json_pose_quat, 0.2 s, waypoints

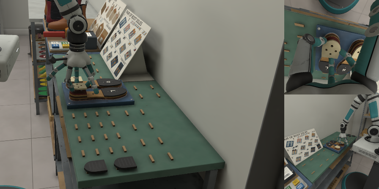R 401 39 78, 0 0 -100, 57 82 0, 55, tips 0 -35 146, 112 -36 129, 19 25 146, -25 32 146, -112 -37 129. Base. Camera 393 -1233 641, 19 89 -42, 98 -18 8
{"arm": {"position": [0.401, 0.039, 0.078], "rotation": [0.001, -0.298, -0.955, 0.000], "gripper": 0.055, "thumb": [0.000, -0.035, 0.146], "index": [0.112, -0.036, 0.129], "middle": [0.019, 0.025, 0.146], "ring": [-0.025, 0.032, 0.146], "little": [-0.112, -0.037, 0.129]}, "base": [0.000, 0.000, 0.000]}

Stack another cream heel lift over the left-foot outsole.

{"arm": {"position": [0.401, 0.040, 0.075], "rotation": [-0.002, -0.306, -0.952, 0.003], "gripper": 0.040, "thumb": [0.000, -0.023, 0.142], "middle": [0.009, 0.011, 0.139], "ring": [-0.020, 0.029, 0.145]}}
